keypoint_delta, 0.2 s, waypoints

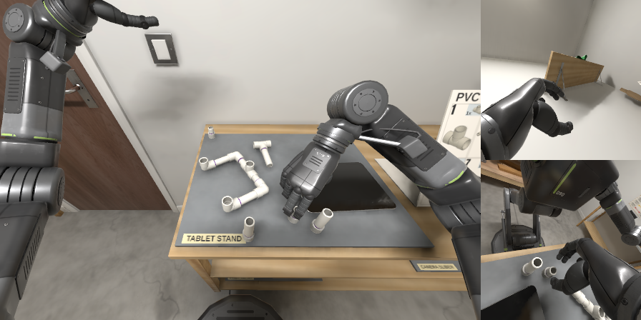R 138 326 187, 0 100 0, -71 0 -70, 41, tips 15 19 124, 24 74 125, 6 75 125, -10 40 66, -21 39 60. L -176 -3 440, 87 18 47, -34 89 29, 58, tips 15 -10 124, 23 -83 126, 6 -83 125, -10 -40 66, -21 -39 60. Base. Head 0 35. Camera 410, 0 71 71, 100 0 0

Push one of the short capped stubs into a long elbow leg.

R500519500503500503496500497t500500500i500500500m500500500r500500499l500500500 L500500500499504502502496499t500500500m500501500r500500499l500500500 B500500500 E499501
